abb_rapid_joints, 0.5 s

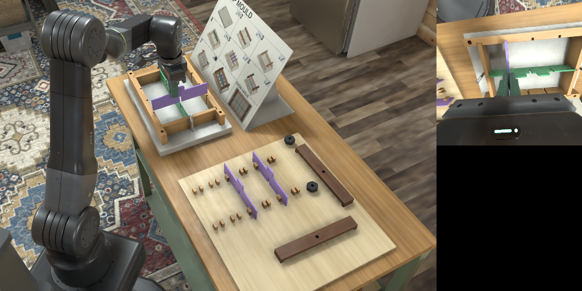R joints 0 37 75 0 69 48, 586 -70 129, 0 0 -100, 74 68 0, 3. Torso joints 348. Base. Camera -395 -523 1084, 63 20 -75, 30 -96 -1
MoveAbsJ [-0.5,36.7,74.9,-0.5,68.8,48.1], vmax, fine, tool0;
g_MoveTo 3.3;
Set_torso [347.7];
Set_base [0.0,0.0,0.0];

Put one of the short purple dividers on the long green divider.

MoveAbsJ [-0.5,37.4,75.7,-0.5,67.2,48.1], vmax, fine, tool0;
g_MoveTo 0.3;
Set_base [-0.1,-0.1,0.0];
